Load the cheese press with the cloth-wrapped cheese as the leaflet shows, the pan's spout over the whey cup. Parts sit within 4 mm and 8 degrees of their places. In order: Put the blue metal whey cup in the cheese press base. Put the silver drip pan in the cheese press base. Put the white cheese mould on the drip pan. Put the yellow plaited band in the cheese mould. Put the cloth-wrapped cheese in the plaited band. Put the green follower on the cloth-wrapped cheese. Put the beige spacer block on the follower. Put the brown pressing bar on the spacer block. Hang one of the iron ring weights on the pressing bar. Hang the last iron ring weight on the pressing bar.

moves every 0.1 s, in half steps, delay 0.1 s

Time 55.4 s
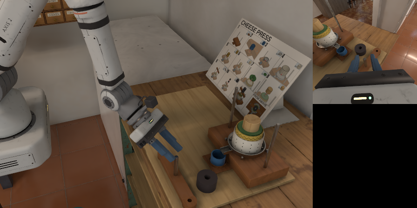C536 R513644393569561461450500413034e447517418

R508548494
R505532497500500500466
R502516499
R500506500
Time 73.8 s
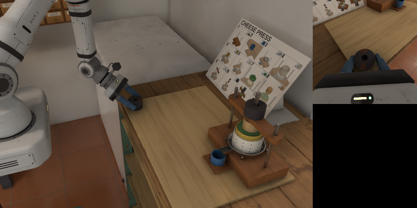C536 R480664484576562480475500403062e429534487

R500500500500500500490
R502496499500500500490
R503476498500500500490
R509452492
R526432475
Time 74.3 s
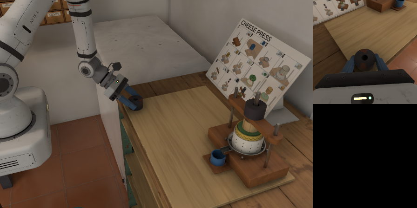C536 R480663484576562480475500403057e429533486

R547426456501502497500
R567428442
R572432436499504498500
R571434434
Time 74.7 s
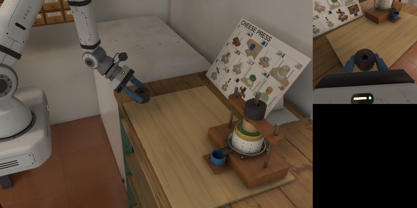C536 R489649476576562480474500403057e430522472

R572436436
R572436436499502498500
R572434436
R572434436502504499500
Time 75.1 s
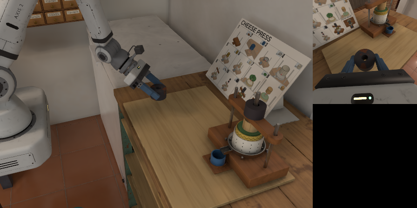C536 R504637463575562479473500404057e432514456

R572434436
R572436436
R572436436499502498500
R570434435
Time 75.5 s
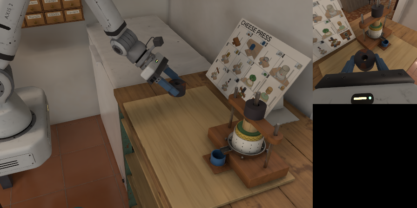C536 R520625451575562478471501404057e430509443

R571434437499504498500
R571434437
R572436436
R572438436500502500500
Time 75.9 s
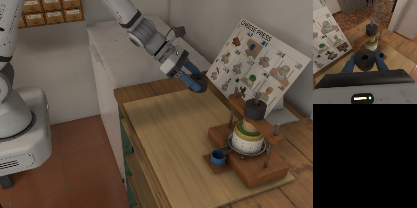C536 R533614440575562477470500405057e430507435

R575440436
R579446441500502500500
R584454442499502498500
R590468451499504498500
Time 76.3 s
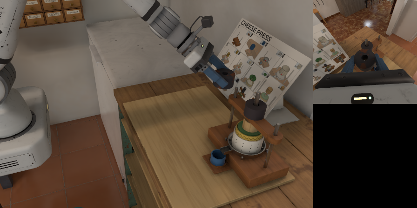C536 R551601425574562476469501405057e433508429

R589486461
R571504473
R546514483
R520510494
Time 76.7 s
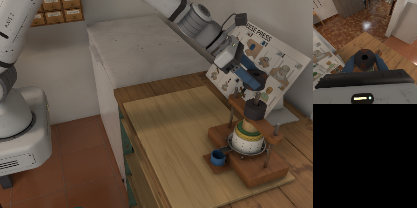C536 R569598417574562474467500406057e444515426

hold
hold
hold
hold
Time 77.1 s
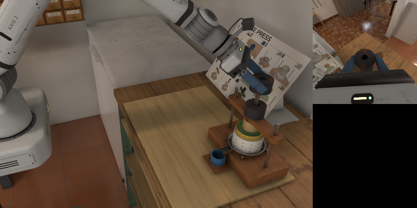C536 R572600416575561474467500406057e447517426

hold
hold
R496494501
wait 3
R498502501502500499500
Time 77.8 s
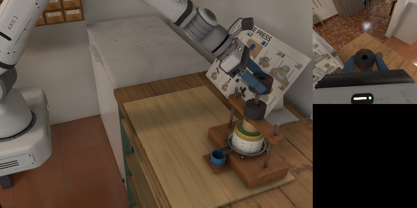C536 R572600416575562474467500406057e447517426

R498510501
R498514501
R500512500
R500512500
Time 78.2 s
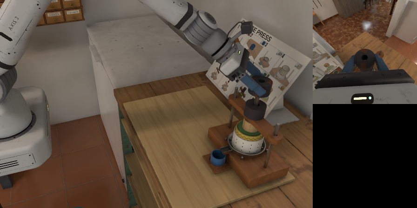C536 R572603416575562475467501406057e448518426

R498518501
R498530501
R498540501
R499536498499500498500
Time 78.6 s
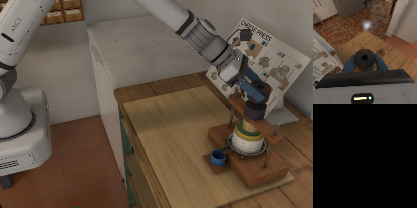C536 R572608416574562475467501406057e450520426

R499522498
R497508499
R497504499500500500511
R500502500
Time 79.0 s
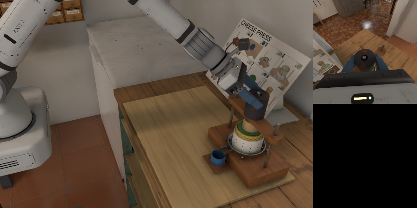C536 R572613416575561475467501406057e452522426

hold
hold
hold
hold
R478480507
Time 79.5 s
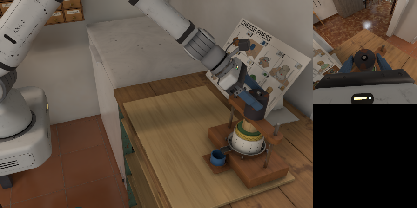C536 R572613416575562475467501406068e453522426

R455460516
R428442525
R412442531500500500540
R404448534500500500540
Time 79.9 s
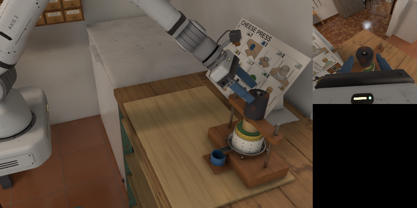C536 R566608418575561475467501405068e445516427

R402456533500500500540
R415468529500502500532
R439478520501502502500
R469490511
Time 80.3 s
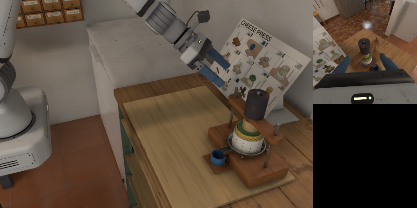C536 R547598425575561475468501405091e427505429

R488498503
R498500501500500500500
hold
hold
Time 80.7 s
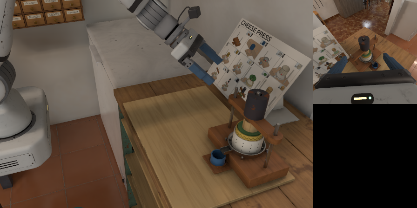C536 R541596427575561475467501406110e424504429

hold
hold
hold
R502500499
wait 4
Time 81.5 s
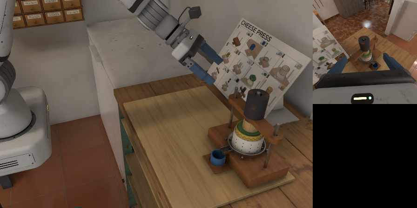C536 R541596427575561475467501406110e424504429

hold
hold
hold
hold
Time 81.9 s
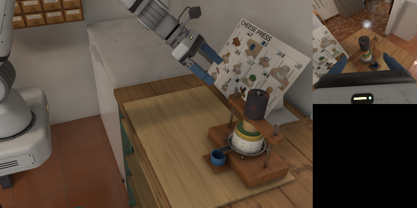C536 R541596427575561475467501406110e424504429

hold
hold
hold
hold
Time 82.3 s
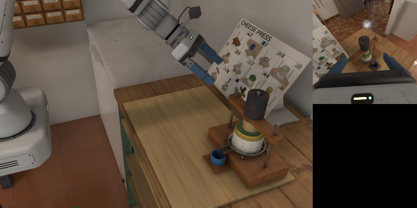C536 R541596427575561475467501406110e424504429

done
